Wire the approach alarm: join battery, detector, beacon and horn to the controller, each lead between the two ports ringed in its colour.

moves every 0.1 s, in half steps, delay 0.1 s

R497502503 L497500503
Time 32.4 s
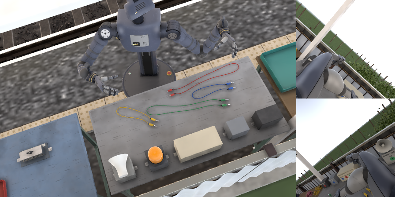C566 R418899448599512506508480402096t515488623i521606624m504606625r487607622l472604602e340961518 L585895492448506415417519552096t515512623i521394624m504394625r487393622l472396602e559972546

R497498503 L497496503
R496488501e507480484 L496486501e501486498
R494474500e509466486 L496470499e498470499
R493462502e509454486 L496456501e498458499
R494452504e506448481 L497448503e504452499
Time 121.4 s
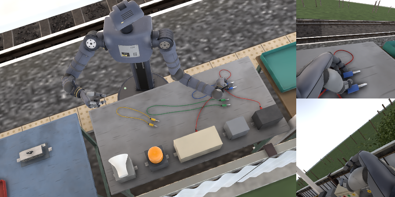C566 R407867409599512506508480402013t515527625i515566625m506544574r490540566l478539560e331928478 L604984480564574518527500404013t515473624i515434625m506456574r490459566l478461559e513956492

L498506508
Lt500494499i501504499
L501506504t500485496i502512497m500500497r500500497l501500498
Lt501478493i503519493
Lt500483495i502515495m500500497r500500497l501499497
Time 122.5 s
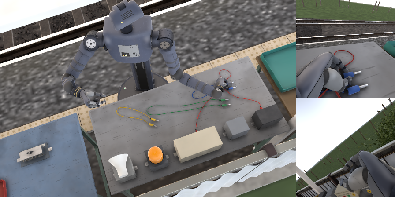C566 R407867409599512506508480402013t515527625i515566625m506544574r490540566l478539560e331928478 L603985481565574518528499404002t517466623i516441624m506456567r490459560l479460554e513956493

Lm500500497l500499498
hold
Lm500499498r500499499l500499499
hold
L501502503
L501486498
L499468496t499487496i501512496r500499499
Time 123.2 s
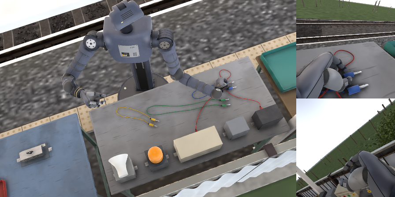C566 R407867409599512506508480402013t515527625i515566625m506544574r490540566l478539560e331928478 L603985481564574518528500404002t517466623i517441624m507455563r490458556l478458551e513956493

L499472497t500492498i501508498
L499488502t500496499i500504499
Lm500500501
Lr500500501
Lt501495499i501506498l501500501
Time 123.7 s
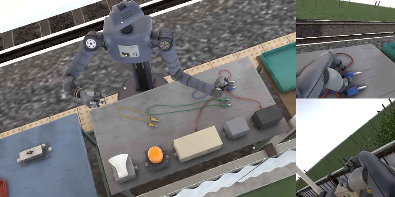C566 R407867409599512506508480402013t515527625i515566625m506544574r490540566l478539560e331928478 L603980480564574518527500404003t516466624i516440625m507455563r490457556l478458551e513956492

L498498499500502500500
L495480488500512500500e499502504
L491462476500524500500
L490460472500532500500
L489470469500536500500
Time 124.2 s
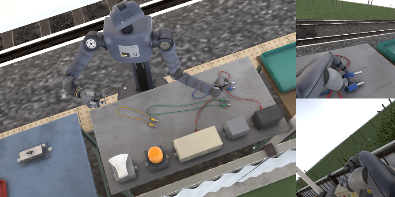C566 R407867409599512506508480402013t515527625i515566625m506544574r490540566l478539560e331928478 L602974476566574510516500401003t516466624i516441625m507455563r490457557l479458552e512957494

L489480469500538500500
L492484468500538500500
L492488468500536500500
L492492468500536500500e497504522
L492494466500536500500
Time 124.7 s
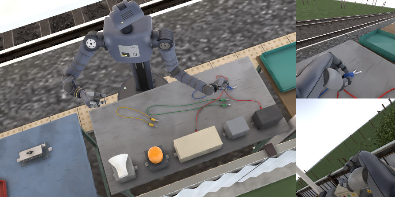C566 R407867409599512506508480402013t515527625i515566625m506544574r490540566l478539560e331928478 L600969467566574490485500401003t516466624i516441625m507455563r490457557l479458552e508959500

L494494467500536500500
L493496464499536502500e513500530
L493498464497536501500e531496542
L495500465498538499500t500493498m500500501e538494544
L495502465500538500500t500494499e539492540
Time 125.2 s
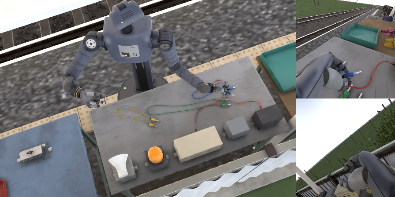C566 R407867409599512506508480402013t515527625i515566625m506544574r490540566l478539560e331928478 L598968456559575469453500412003t516466624i516441625m507455563r490457557l479458552e511959510

L493506462500536500500e533490528
L494506460500536500500t501494498e522492516
R499502502 L497506459499538502500t501494498e510498503
L497506459499538502500t500494498
L497508457500536500500t500493498
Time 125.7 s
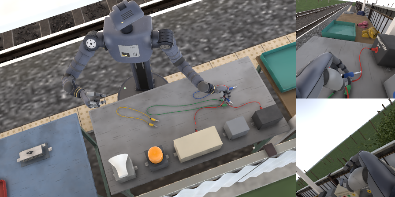C566 R407867409599512506508480402013t515527625i515566625m506544574r490540566l478539560e331928478 L596969444544575451426500433003t516466624i516441625m507455564r490457557l479458552e517958520

L498512455500536500500t500491498i501508498m500500499
L500514449500536500500t500493498i501506498
L502518448500534500500t500492498i501508498r499500499l500500499
L503518451500528500500t500490497i501510497e535488484
L504518455500518500500t500489496i501511496e528490473
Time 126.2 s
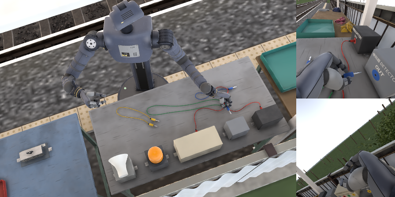C566 R407867409599512506508480402013t515527625i515566625m506544574r490540566l478539560e331928478 L595973429524576439407500463002t516465624i516440625m507455563r490457557l478458551e523956521

L505516464t501487496i502513496e516496465
L504514474497502501500t501489496i502511496
L502508488t500494498i501506498m500499499
L501504498500500500500t500495498m500499500
Lm500500501l500500501
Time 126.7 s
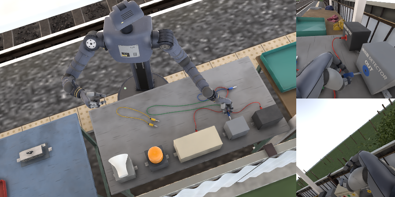C566 R407867409599512506508480402013t515527625i515566625m506544574r490540566l478539560e331928478 L596976421520575437405499468002t515465624i516441625m507455563r490457556l478458551e527954517

Li501505499r500500501
hold
L503500499500498500500
L504498495500496500500
L503498490500494500500
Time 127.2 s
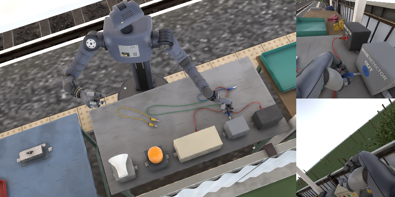C566 R407867409599512506508480402013t515527625i515566625m506544574r490540566l478539560e331928478 L596976421521575438405500468002t515465624i516440625m507455564r490457557l478458552e527954516

L504500487
L504500487500498500500
L505500491
L504500495
L502500494t501495499i500507498
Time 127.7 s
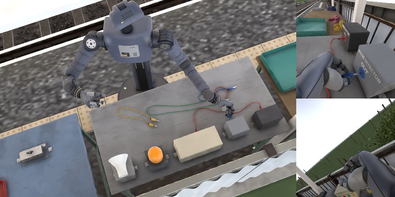C566 R407867409599512506508480402013t515527625i515566625m506544574r490540566l478539560e331928478 L598975417523576439406500465002t515465624i516440625m507455564r490457557l478458552e527954512

hold
hold
hold
L499502502t501492498i501507498
L501502498r500500499
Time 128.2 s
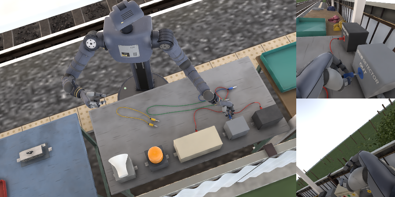C566 R407867409599512506508480402013t515527625i515566625m506544574r490540566l478539560e331928478 L598975416523576439406500465003t516466624i516441625m507455564r490457557l478458552e527954510

L503502490m500500499l501500499
L504500487i501508497
L504500487
L505502485t503491498i501509497
Lt504489497i502510497
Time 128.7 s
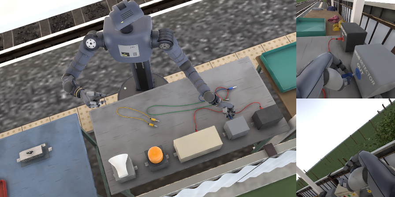C566 R407867410599512506508480402013t515527625i515566625m506544574r490540566l478539560e331928478 L598975414523576439406500465001t514465624i516442625m507455563r490457556l478458551e528954508

L502504494t504487496i502511496
Lt504485495i502513495
Lt505484494i502514494
Lt505480493i503518493
L499504504t506476490i504521491
L497504510i504522490
L498508508t501483493i503517493
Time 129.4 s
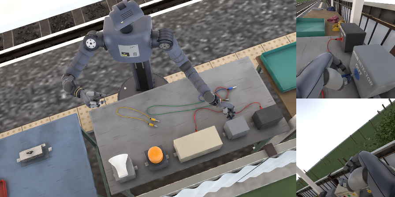C566 R407867409599512506508480402013t515527625i515566625m506544574r490540566l478539560e331928478 L599974413523575438406500465000t517460623i516446624m507455563r490457556l478458551e528954507

L501508503t500482493i503518492
L501506498t500481492i503519491
L501508496
L503508490t500480491i502520490
L503510490
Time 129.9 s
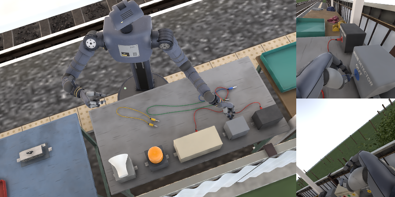C566 R407867410599512506508480402013t515527625i515566625m506544574r490540566l478539560e331928478 L599974413523575438406500465000t517459623i517447624m507455563r490457556l478458551e528954507

hold
L504512495t503483492i502516492
Lt501488495i500510495
Lt501493497i500505497m500500502r500500501l500501501
Lt500500501i499497501m499501511r500503510l501503508
